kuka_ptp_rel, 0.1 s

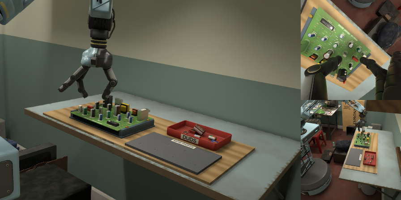R joints -8 47 35 89 -29 55 -80, 684 392 921, -3 2 -100, -67 74 3, 53, tips 0 -38 176, 30 121 160, 0 37 178, -30 125 157. Torso joints 478. Base. Camera -1 -534 1213, 71 66 -26, 69 -72 8

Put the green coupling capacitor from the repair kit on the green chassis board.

PTP_REL {A1 -0.01, A2 -0.32, A3 -0.74, A4 -1.18, A5 0.94, A6 0.89, A7 2.43}
GRIP(69.7)
SET_thumb({thumb_x 0.0, thumb_y -1.2, thumb_z 0.0})
